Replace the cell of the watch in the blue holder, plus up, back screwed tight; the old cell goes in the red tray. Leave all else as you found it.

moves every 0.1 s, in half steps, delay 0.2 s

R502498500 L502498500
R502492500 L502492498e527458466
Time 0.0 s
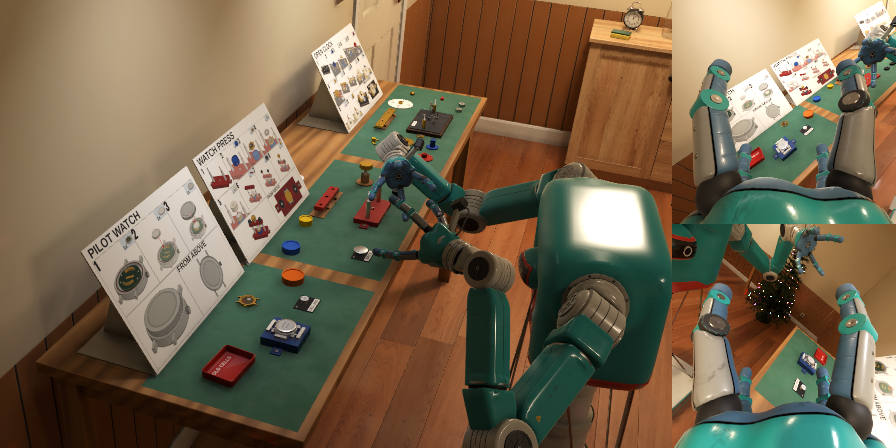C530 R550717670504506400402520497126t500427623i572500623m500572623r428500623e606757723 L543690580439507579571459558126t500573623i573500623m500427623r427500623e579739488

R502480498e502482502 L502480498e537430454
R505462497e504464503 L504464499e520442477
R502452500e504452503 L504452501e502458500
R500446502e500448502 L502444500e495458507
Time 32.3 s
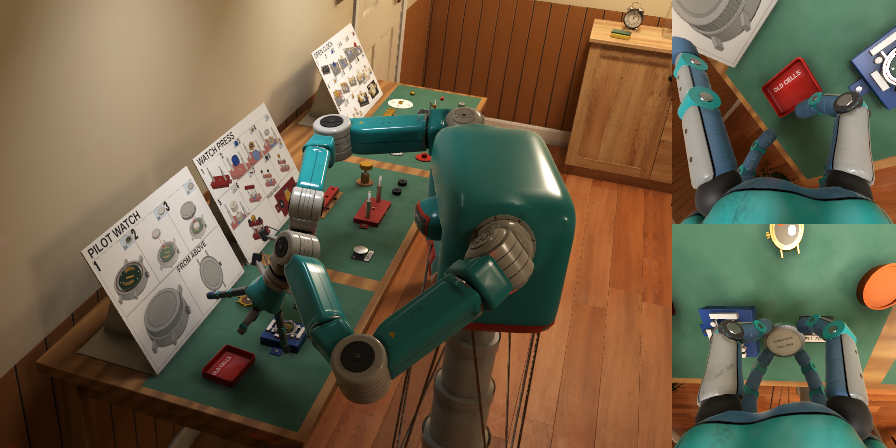C530 R489758632486599499590513542041t500473624i527500623m500528623r473500623e509696703 L470751581461592503532511594031t500524611i595500610m500479611r405500610e520721516

R516496603499500514500 L550530572497500463500t500494498i500500499m500506497r500500499e463474558
R515498604499500514500e542484601 L545526565498500467500t500499500i502500498m500502499r498500498e470476553
R515498604499500514500e549480597 L539522554499500471500m500499501e481488547
R515496604501500514500 L530514538500500478500
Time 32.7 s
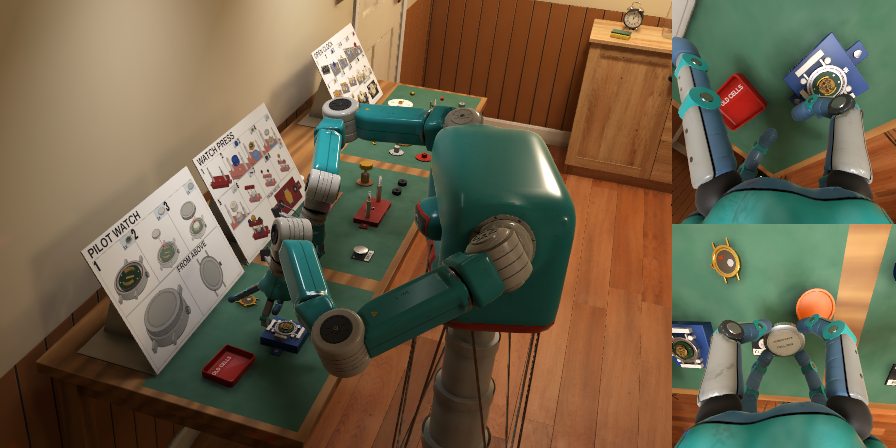C530 R491758652476597499588522542041t500473624i527500623m500528623r473500623e514694720 L480757595485599500534505594024t500519610i594500611m500482610r406500611e513718526

R516498603501500514500 L522510526501500486500
R513498594499500514500 L512504514501500494500i503500497r497500497
R513496582500500512500 L505500505500500498500i503500497r497500497
R510496565501500508500
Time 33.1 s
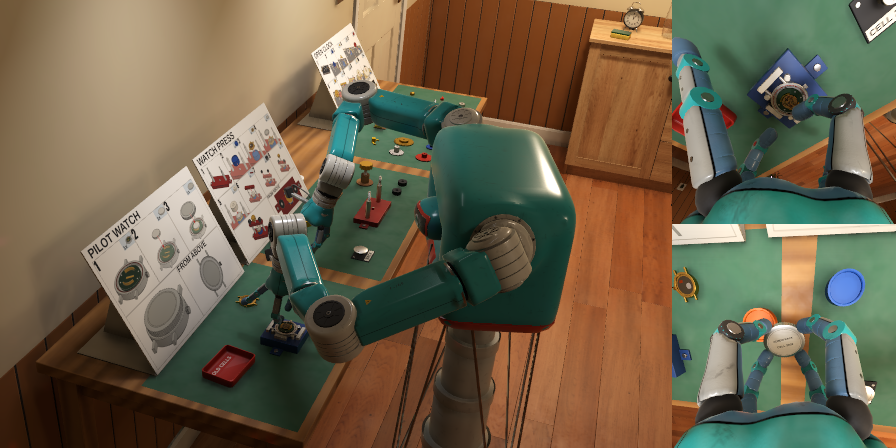C530 R493758677464593499584533542041t500473624i527500623m500528623r473500623e531689745 L486761603500600500534500594027t500520611i594500611m500480611r406500611e511717535

R508498546501500506500
R504498525
hold
hold
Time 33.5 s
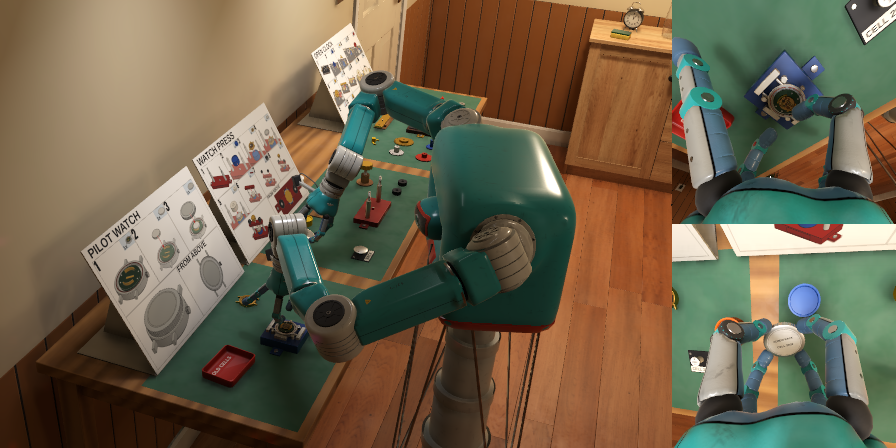C530 R495757687460591499583537543041t500473624i527500623m500528623r473500623e540687753 L486761603500600500534500594027t500520611i594500611m500480611r406500611e511717535

hold
R502498500 L502506500
L504516503
Rm500492497 L506526503
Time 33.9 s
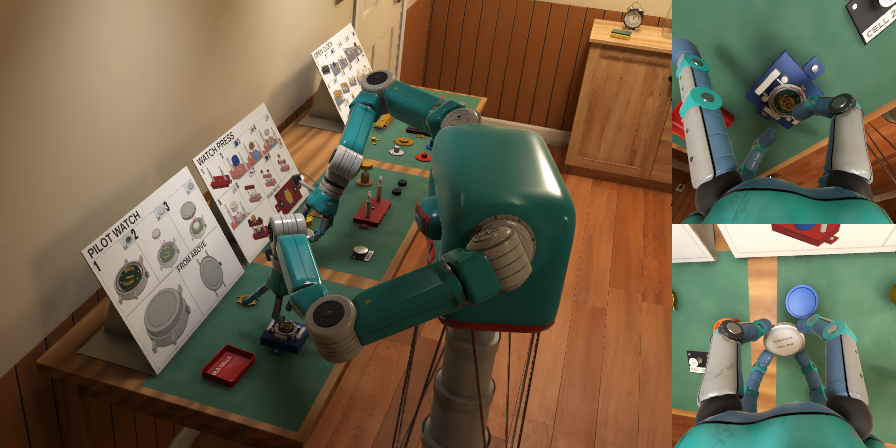C530 R495757687460592499583537543041t500473624i527500623m500528623r473500623e540687753 L486761603500600500534500594027t500521611i594500611m500480611r406500611e511717535

L506530503
L504526503
L502520502
L502512500
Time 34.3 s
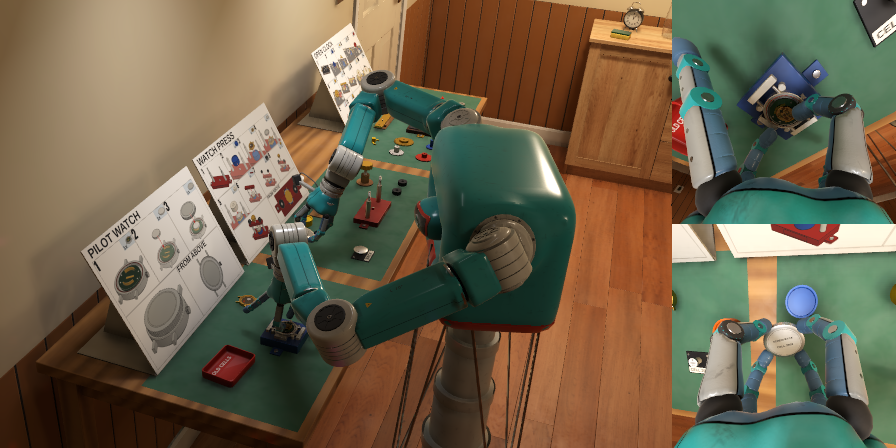C530 R495757687460592499583537542041t500473624i527500623m500527623r473500623e540687753 L486768603500600500534500594027t500520611i594500611m500480611r406500611e512720536

L502506500
L502502500
hold
hold
